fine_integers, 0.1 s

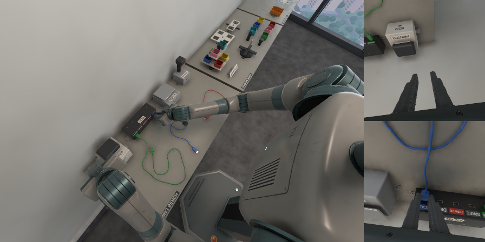R 642 -156 50, 68 -1 -74, 1 100 0, 17. L 587 252 311, 70 0 -71, -1 100 0, 30. Base. Camera 265 214 935, 23 -42 -88, -83 -55 4
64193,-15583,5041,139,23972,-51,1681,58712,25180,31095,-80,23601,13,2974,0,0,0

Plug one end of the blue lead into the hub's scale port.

65568,-15588,5054,141,23700,-40,8,58725,25182,31075,-75,23608,21,2974,-4,-3,1
